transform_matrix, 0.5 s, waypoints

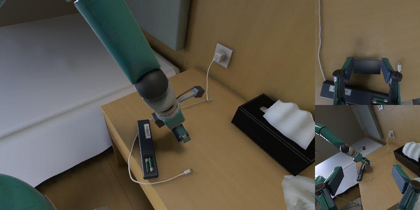R 579 -258 844, 23 97 -8, 88 -24 -41, 96. L 575 140 606, 40 -9 -91, -23 -97 0, 58. Camera 316 -91 1058, 41 57 -71, 82 -57 2
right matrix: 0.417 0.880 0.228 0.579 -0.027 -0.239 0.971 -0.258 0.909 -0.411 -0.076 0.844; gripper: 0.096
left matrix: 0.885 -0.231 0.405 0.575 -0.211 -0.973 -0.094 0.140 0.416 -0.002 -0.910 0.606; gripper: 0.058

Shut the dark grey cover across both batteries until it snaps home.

right matrix: 0.417 0.880 0.229 0.579 -0.027 -0.240 0.970 -0.258 0.909 -0.411 -0.076 0.844
left matrix: 0.840 -0.401 0.366 0.464 -0.369 -0.916 -0.156 0.131 0.398 -0.005 -0.917 0.594; gripper: 0.053
